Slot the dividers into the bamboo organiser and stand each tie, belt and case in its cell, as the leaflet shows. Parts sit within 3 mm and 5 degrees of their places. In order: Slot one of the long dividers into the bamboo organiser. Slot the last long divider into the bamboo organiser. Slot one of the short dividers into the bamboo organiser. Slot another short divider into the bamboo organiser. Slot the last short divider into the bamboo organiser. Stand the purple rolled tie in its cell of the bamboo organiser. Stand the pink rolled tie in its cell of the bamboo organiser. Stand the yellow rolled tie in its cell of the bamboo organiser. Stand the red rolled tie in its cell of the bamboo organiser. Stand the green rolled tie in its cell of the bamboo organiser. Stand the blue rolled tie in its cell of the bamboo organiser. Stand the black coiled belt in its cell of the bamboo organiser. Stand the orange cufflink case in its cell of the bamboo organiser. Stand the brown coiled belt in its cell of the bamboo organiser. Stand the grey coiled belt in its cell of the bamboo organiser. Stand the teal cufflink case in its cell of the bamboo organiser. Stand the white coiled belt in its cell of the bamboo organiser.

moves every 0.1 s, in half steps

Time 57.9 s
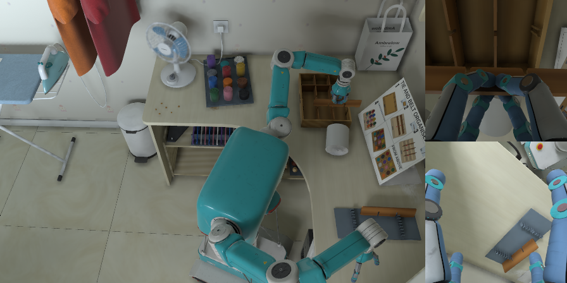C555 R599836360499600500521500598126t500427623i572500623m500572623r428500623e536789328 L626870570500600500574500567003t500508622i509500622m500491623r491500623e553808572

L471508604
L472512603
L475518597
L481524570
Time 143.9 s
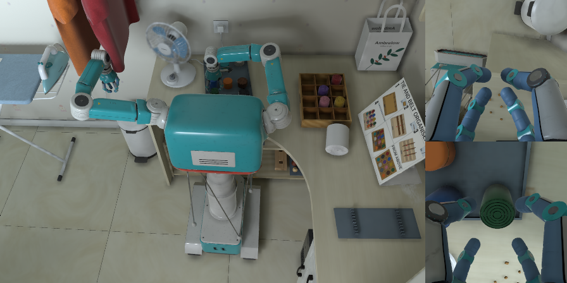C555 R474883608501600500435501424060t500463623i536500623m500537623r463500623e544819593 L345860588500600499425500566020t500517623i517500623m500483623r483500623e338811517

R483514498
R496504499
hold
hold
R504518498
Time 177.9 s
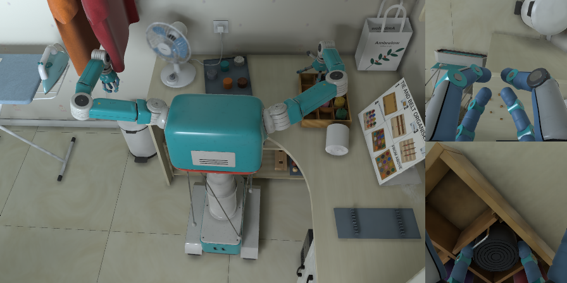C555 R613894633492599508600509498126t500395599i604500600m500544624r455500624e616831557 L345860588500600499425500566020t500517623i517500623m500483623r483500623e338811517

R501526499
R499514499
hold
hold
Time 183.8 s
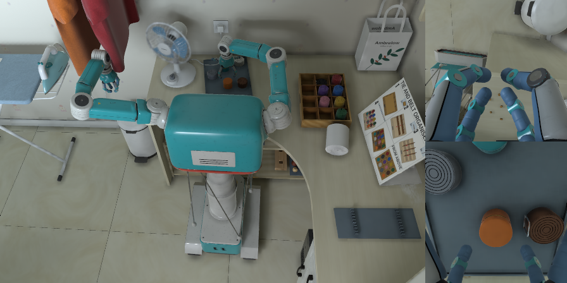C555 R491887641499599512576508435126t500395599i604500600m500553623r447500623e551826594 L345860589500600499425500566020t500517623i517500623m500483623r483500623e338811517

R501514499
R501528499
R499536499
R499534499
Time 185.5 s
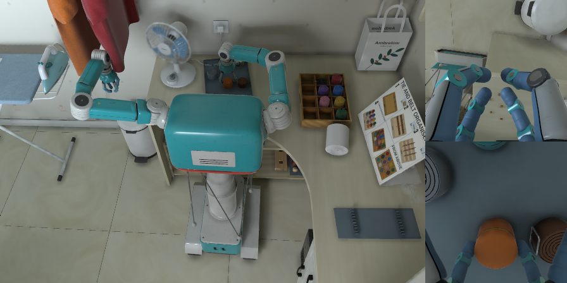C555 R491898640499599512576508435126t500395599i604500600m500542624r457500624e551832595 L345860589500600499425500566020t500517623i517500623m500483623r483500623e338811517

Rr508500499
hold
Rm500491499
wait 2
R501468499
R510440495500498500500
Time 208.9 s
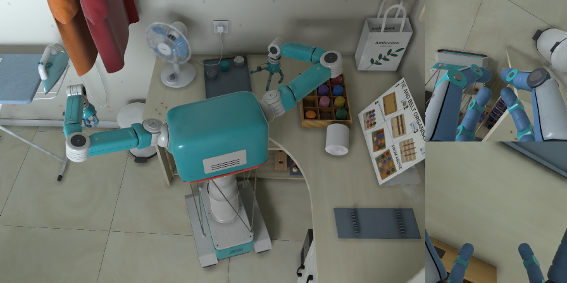C555 R546880616490599494529508595126t500395599i604500600m500549623r450500624e610817574 L328860533500600499407500537020t500517623i517500623m500483623r483500623e346811463

R411500546501536501500e446512581
R411502546500536503500
R410502544499536501500
R410502544500536500500
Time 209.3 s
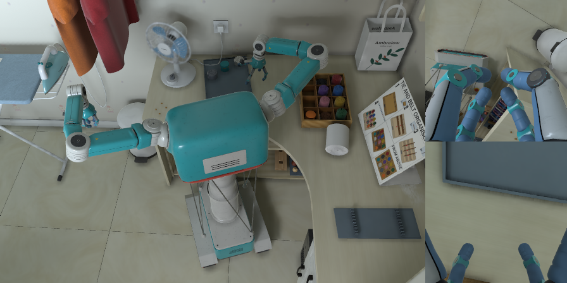C555 R527881626488599497553509584126t500395599i604500600m500549623r450500624e597820590 L328860533500600499407500537020t500517623i517500623m500483623r483500623e346811463

R411502546500536500500
R411502546501536501500 L500498500
R411502546501536501500
R410502544501536501500
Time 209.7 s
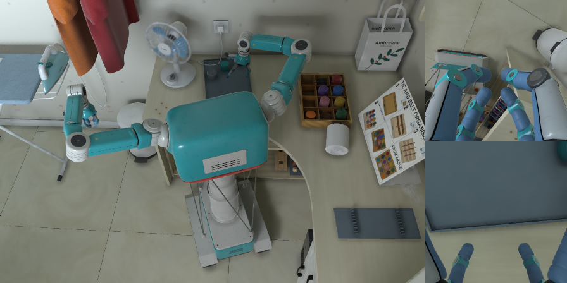C555 R507882636488599500573509567126t500395599i604500600m500549623r450500624e581823603 L328860534500600499407500537020t500517623i517500623m500483623r483500623e346811463

R410502544500536500500
R412502544500534500500
R411500546501534501500
R411502546501536501500
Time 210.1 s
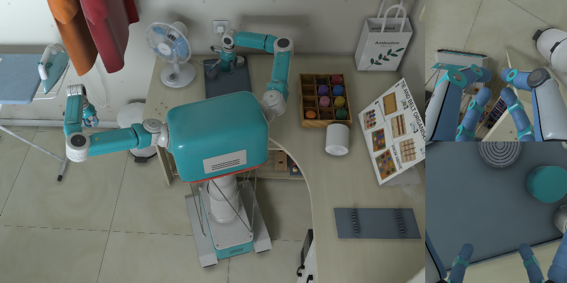C555 R488883646489599503588509546126t500395599i604500600m500549623r450500624e561825611 L328860534500600499407500537020t500517623i517500623m500483623r483500623e346811463

R410502544501536501500
R412504544501534501500
R412508544501534501500
R418514541500532500500
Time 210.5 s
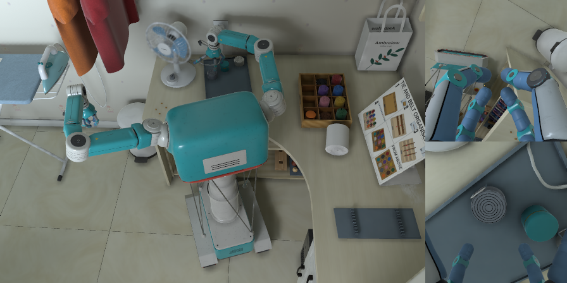C555 R469885656490599506597509522126t500395599i604500600m500549623r450500624e537828613 L328860534500600499407500537020t500517623i517500623m500483623r483500623e346811463

R442520530500524500500
R467522518503514500500
R489516509
R497504503501502501500
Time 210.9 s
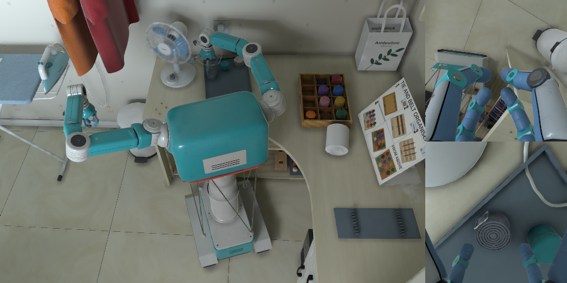C555 R462890659491599508599508513126t500395599i604500600m500549623r450500624e524832610 L328860534500600499407500537020t500517623i517500623m500483623r483500623e346811463

R500498500
R501496499
Rm500508500r492500500
hold
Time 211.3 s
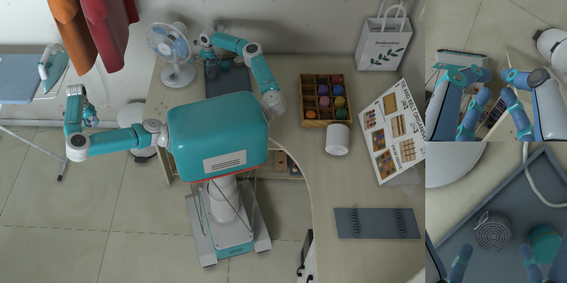C555 R462889659490599508599509512126t500395599i604500600m500551624r449500624e524832610 L328860534500600499407500537020t500517623i517500623m500483623r483500623e346811463

L500498497
hold
hold
hold
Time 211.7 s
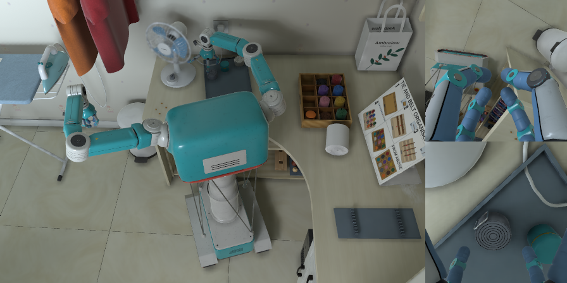C555 R462889659490599508599509512126t500395599i604500600m500557623r443500624e524832610 L328860534500600499407500537020t500517623i517500623m500483623r483500623e346811463

R499498499
hold
hold
R501496499
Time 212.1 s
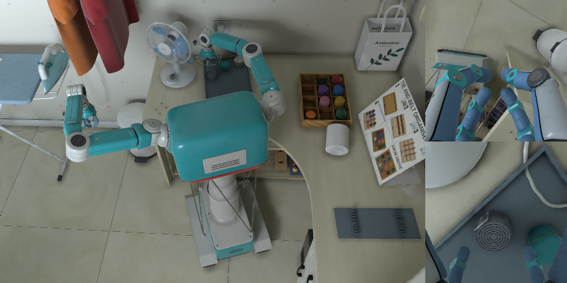C555 R462890659490599508599509512126t500395599i604500600m500557623r443500624e524832610 L328860534500600499407500537020t500517623i517500623m500483623r483500623e346811463

hold
hold
hold
hold
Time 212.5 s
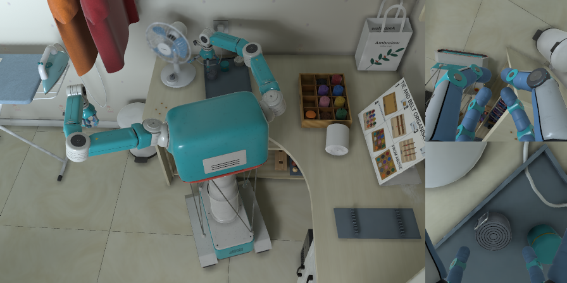C555 R462889659490599508599509512126t500395599i604500600m500557623r443500624e524832610 L328860534500600499407500537020t500517623i517500623m500483623r483500623e346811463

hold
hold
hold
R498512496
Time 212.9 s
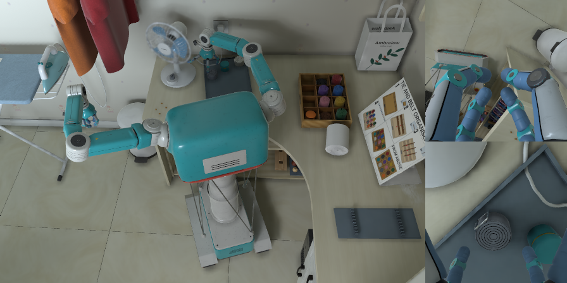C555 R462890659490599508599509512126t500395599i604500600m500557623r443500624e524832610 L328860534500600499407500537020t500517623i517500623m500483623r483500623e346811463

R497528492
R498536493
R498536496
R499530499
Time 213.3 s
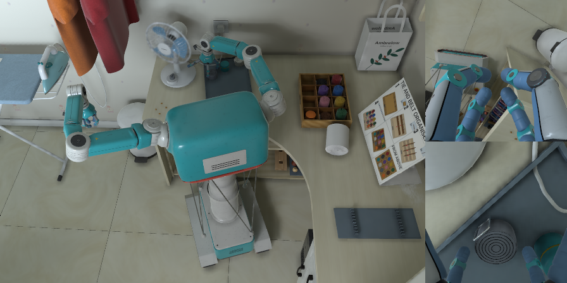C555 R462898658490599508599509512126t500395599i604500600m500557623r443500624e524836610 L328860534500600499407500537020t500517623i517500623m500483623r483500623e346811463

R499522499
R501512499
R501502499
hold
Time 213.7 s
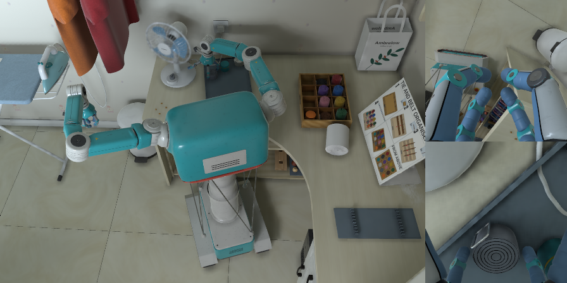C555 R462900658490599508599509512126t500395599i604500600m500557623r443500624e523838610 L328860534500600499407500537020t500517623i517500623m500483623r483500623e346811463

hold
Rm500487501r513500501
hold
Rm500487500r513500500
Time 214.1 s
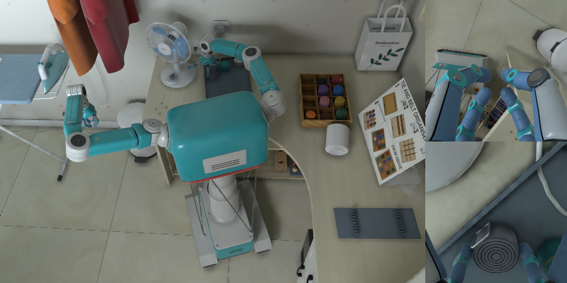C555 R462900658490599508599509512126t500395599i604500600m500548624r452500624e524838610 L328860534500600499407500537020t500517623i517500623m500483623r483500623e346811463

Rm500487499r513500499
Rm500487499r513500499
Rm500487499r513500499
Rm500487499r513500499
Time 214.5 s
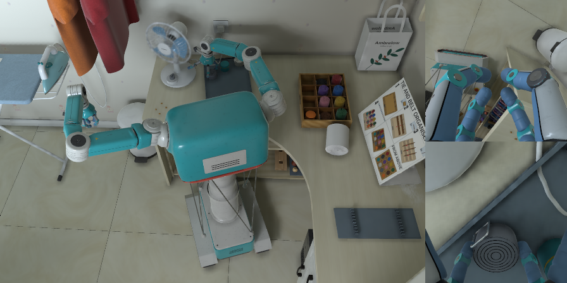C555 R462900658490599508599509512126t500395599i604500600m500545624r455500624e524838610 L328860534500600499407500537020t500517623i517500623m500483623r483500623e346811463

hold
hold
R506472497
R517448494
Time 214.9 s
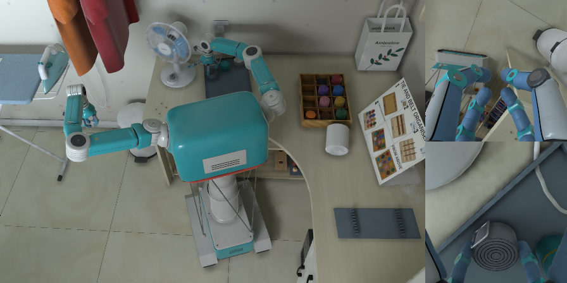C555 R462899658490599508599509512126t500395599i604500600m500545624r455500624e524837611 L328860534500600499407500537020t500517623i517500623m500483623r483500623e346811463

R550444484
R585460473500502500500e607458515
R604474468500504500500
R605482467
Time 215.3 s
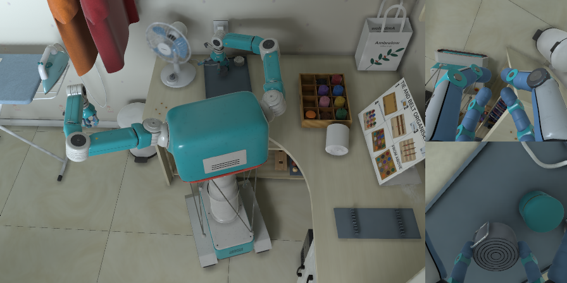C555 R480890653490599508599509511126t500395599i604500600m500545624r455500624e544828613 L328860534500600499407500537020t500517623i517500623m500483623r483500623e346811463

R605486467499502499500 L500498497
R605486467499502499500
R605488467
R605488467500502500500
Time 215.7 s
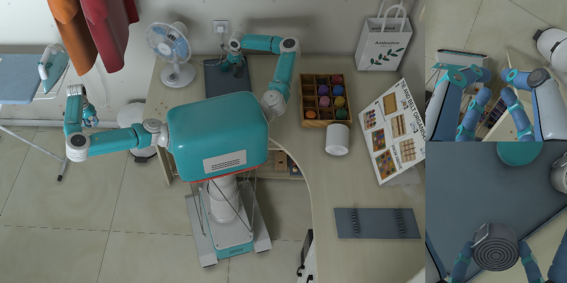C555 R500888647490599508599509509126t500395599i604500600m500545624r455500624e568824609 L328860534500600499407500537020t500517623i517500623m500483623r483500623e346811463

R603488465500504500500
R603488462499504499500
R602486458
R602488455499502499500
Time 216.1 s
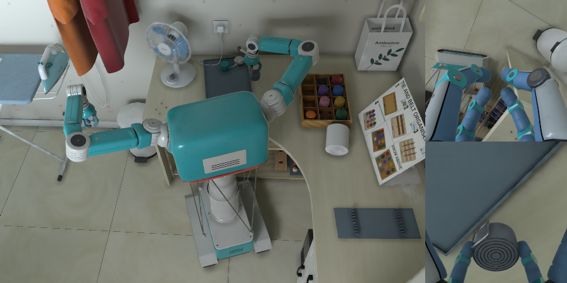C555 R522886639491599509599509507126t500395599i604500600m500545624r455500624e588821598 L328860534500600499407500537020t500517623i517500623m500483623r483500623e346811463

R600488454500504500500
R599488453
R597486448499502499500
R596488444499504499500
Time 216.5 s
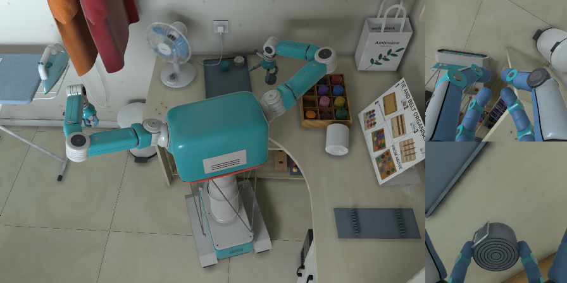C555 R543884629491599509599509505126t500395599i604500600m500545624r455500624e605818581 L328860534500600499407500537020t500517623i517500623m500483623r483500623e346811463

R594488443
R593488442
R591486440499502499500
R590486436499504499500
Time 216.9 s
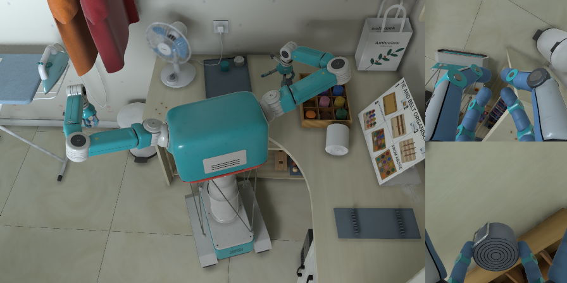C555 R566881615491599509600509503126t500395599i604500600m500545624r455500624e615813559 L328860534500600499407500537020t500517623i517500623m500483623r483500623e346811463

R588488435e521482386
R588488432500504500500e512490388
R585488432
R580488435499502499500
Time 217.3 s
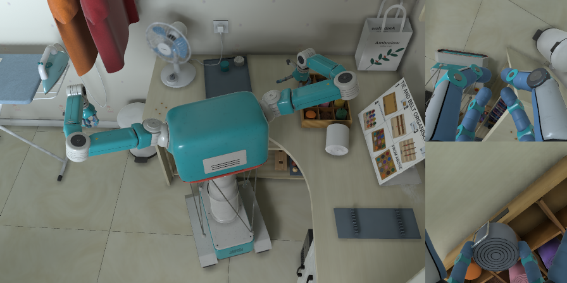C555 R584879600491599509600509501126t500395599i604500600m500545624r455500624e619810534 L328860533500600499407500537020t500517623i517500623m500483623r483500623e346811463

R562490448499502499500
R543494463
R522496482
hold
